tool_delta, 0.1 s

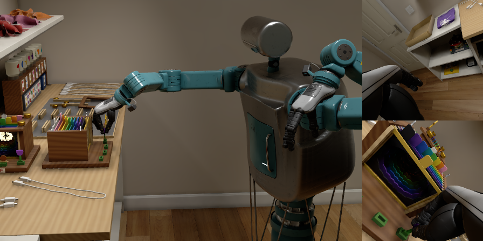R -279 562 1696, -9 97 23, -99 -10 2, 0, tips 14 39 125, 23 52 126, 6 55 125. L 297 392 1122, 0 100 0, 73 0 68, 96, tips 15 12 123, 21 -106 124, 4 -106 125. Base. Camera 638, 0 30 96, 100 -1 0

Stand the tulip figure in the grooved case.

R499501501500504501500t504520493i499494497m500494497 L500500500 B500500500
